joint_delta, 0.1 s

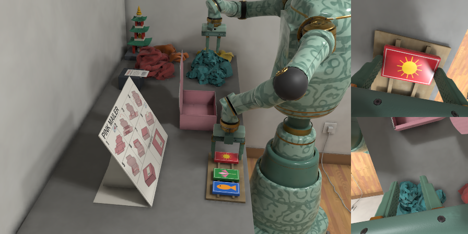R joints 70 46 -61 119 129 -135 23, 407 -202 1041, 0 1 -100, 100 6 0, 36. L joints 84 69 -122 117 80 -65 -14, 324 349 834, 0 1 -100, -100 0 0, 89. Torso joints 380. Base. Camera 395 1504 1659, 9 -86 -50, -99 -12 2

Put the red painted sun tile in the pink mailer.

R500501500501500500500500 L556544517558564422505489 B500500500
